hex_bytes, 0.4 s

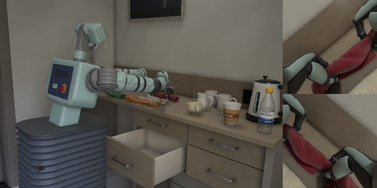R 203 403 1884, -1 98 20, 73 -12 68, 4, tips 12 26 105, 18 41 105, 3 43 106. L 111 403 1981, 20 98 -3, -73 12 -68, 4, tips 13 -25 106, 18 -41 105, 3 -41 105. Base. Camera 1259, 0 20 98, 100 -2 0

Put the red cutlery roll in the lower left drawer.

82580C74F800800800FFF8088497E47FF7D57F18087DF7EC81F7F0746800800800FFF8007D77EE80081F7EA8068127F2800800800
